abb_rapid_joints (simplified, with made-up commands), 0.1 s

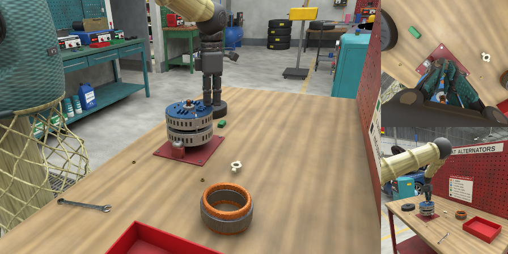R joints 118 33 47 97 -68 -63 42, 787 -175 151, 0 -1 -100, 14 -99 1, 9. Torso joints 700. Camera 802 -954 424, -10 90 -42, 100 9 -4
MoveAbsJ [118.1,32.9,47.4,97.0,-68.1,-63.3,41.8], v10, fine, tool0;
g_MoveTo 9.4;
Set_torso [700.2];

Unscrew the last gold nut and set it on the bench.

MoveAbsJ [115.8,34.2,51.0,97.2,-70.5,-65.3,15.9], v150, fine, tool0;
g_MoveTo 6.4;
